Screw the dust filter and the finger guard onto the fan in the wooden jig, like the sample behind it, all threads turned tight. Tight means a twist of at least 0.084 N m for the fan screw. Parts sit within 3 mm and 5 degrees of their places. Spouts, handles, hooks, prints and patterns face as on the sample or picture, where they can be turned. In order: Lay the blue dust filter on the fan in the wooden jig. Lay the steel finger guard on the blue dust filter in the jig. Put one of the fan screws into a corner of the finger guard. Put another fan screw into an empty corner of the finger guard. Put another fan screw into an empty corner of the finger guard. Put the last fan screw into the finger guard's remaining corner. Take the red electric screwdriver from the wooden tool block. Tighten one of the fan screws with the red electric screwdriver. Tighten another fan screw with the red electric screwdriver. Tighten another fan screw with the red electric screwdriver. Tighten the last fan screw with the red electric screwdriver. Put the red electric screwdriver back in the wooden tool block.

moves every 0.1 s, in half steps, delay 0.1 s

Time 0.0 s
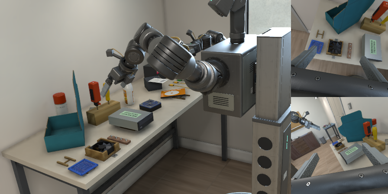C520 R527601674420512442443515581110e626625744 L452602561448576538561502579110e507552476

hold
E492501
E471503
E440507
E406511
E376515
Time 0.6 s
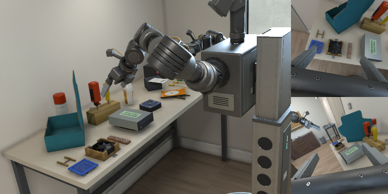C520 R527601674420512442443515581110e626625744 L452602561448576538561502579110e507552476

E354517
E343518
E345518
E358517
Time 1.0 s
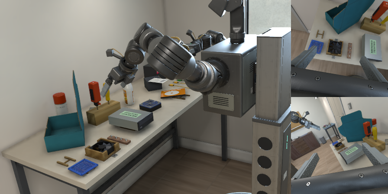C520 R527601674420512442443515581110e626625744 L452602561448576538561502579110e507552476

E381514
E412510
E448506
hold
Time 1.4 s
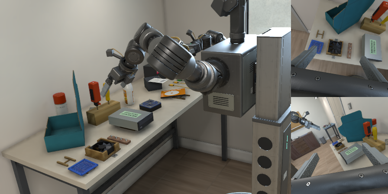C520 R527601674420512442443515581110e626625744 L452602561448576538561502579110e507552476

hold
hold
hold
hold
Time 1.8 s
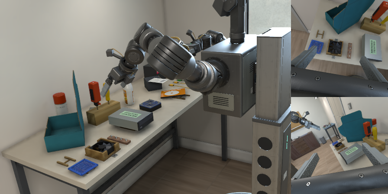C520 R527601674420512442443515581110e626625744 L452602561448576538561502579110e507552476

hold
R500498500 L500498500
R500492500e500492500 L500492500e500492500
R500480500e500480500 L500480500e500480500
R500466500e500466500 L500466500e500466500
R500454500e500456500 L500454500e502456501
